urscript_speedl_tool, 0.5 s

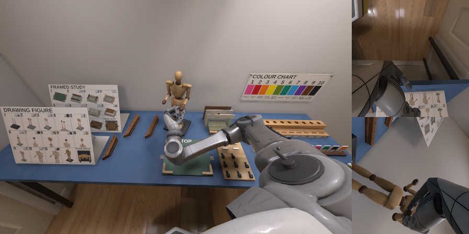R 27 413 512, 59 -9 80, -80 -19 56, 5, tips 16 37 134, 17 68 135, 7 48 68, -11 46 60. L -577 509 41, -59 -6 80, -19 -96 -21, 28, tips 14 -20 135, 16 -82 136, 7 -47 80, -11 -44 71. Base. Head -28 42. Camera 646, 0 67 74, 100 0 0

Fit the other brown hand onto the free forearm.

speedl(in_tool([-0.006, -0.008, 0.002, -0.17, 0.07, -0.02]), a=5) # right
rq_move(255) # right
set_thumb([0.000, 0.000, 0.000]) # right
set_index([0.000, 0.000, 0.000]) # right
set_middle([0.000, 0.000, 0.000]) # right
set_ring([0.000, 0.000, 0.000]) # right
speedl(in_tool([0.000, 0.000, 0.000, 0.00, 0.00, 0.00]), a=5) # left
rq_move(186) # left
set_thumb([0.000, 0.000, 0.000]) # left
set_index([0.000, 0.000, 0.000]) # left
set_middle([0.000, 0.000, 0.000]) # left
set_ring([0.000, 0.000, 0.000]) # left
set_base([0.000, 0.000, 0.000])
set_head([0.00, 0.00])
